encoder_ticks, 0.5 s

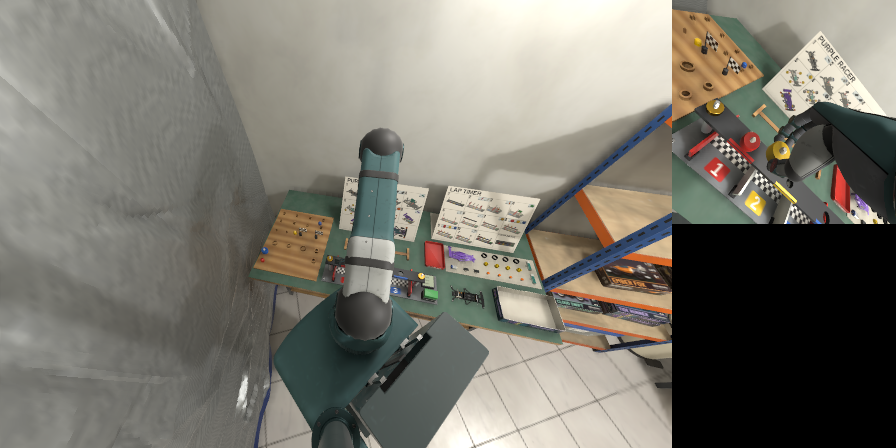R joints 49 58 142 -53 -2, 282 -237 182, -5 4 -100, 67 -74 -6, 25, tips 14 26 124, 24 65 125, 5 67 125. Torso joints 910. Base. Camera -4 125 1053, 45 -38 -81, -65 -76 0
2609,2704,3661,1447,2029,25,14,26,124,24,65,125,5,67,125,910,0,0,2048

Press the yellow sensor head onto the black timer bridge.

2771,2767,3623,1380,2021,10,18,54,114,22,50,120,6,55,120,910,0,0,2048
